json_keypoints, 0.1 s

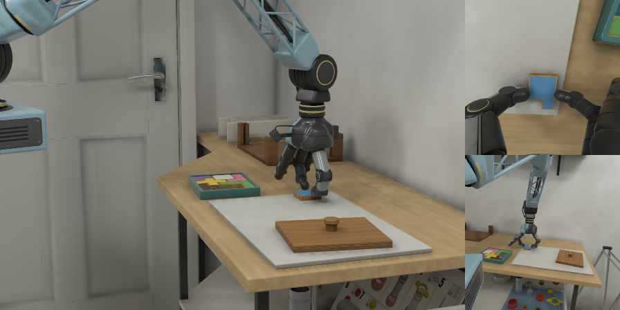R 734 -282 24, 1 2 -100, 28 96 2, 42, tips 0 -34 158, 30 125 157, 0 31 160, -30 124 157. Camera -337 -1555 438, 55 81 -19, 83 -56 -1
{"arm": {"points": [733.3, -283.8, 144.2, 725.3, -311.6, 23.7, 742.7, -252.3, 24.7], "thumb": [0.0, -34.0, 158.0], "index": [30.3, 124.5, 157.2], "middle": [0.0, 31.1, 160.4], "ring": [-30.3, 124.1, 157.2]}}

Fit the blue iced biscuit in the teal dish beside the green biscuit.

{"arm": {"points": [733.3, -283.9, 144.1, 727.4, -304.5, 23.7, 740.6, -259.6, 24.5], "thumb": [0.0, -31.5, 157.4], "index": [30.3, 121.5, 159.2], "middle": [0.0, 29.7, 159.7], "ring": [-30.3, 119.6, 161.2]}}
